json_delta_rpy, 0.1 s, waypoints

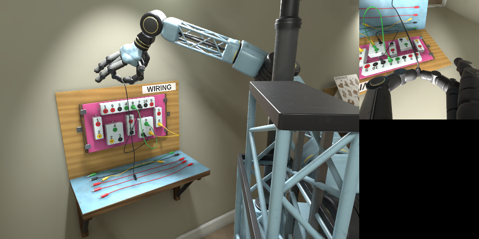R -632 508 1210, -60 23 -77, -70 -61 37, 4, tips 0 -17 159, 30 94 177, 0 11 161, -30 94 177. Base. Camera -245 -458 1342, -14 95 -29, 99 14 -1

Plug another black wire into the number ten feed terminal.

{"arm": {"position": {"x": -0.4, "y": -0.2, "z": -0.6}, "grip": 0.00, "thumb": {"thumb_x": 0.0, "thumb_y": 8.1, "thumb_z": -5.0}, "index": {"index_x": 0.0, "index_y": -0.8, "index_z": 0.4}, "middle": {"middle_x": 0.0, "middle_y": -13.0, "middle_z": -8.1}, "ring": {"ring_x": 0.0, "ring_y": 0.1, "ring_z": 0.0}}}
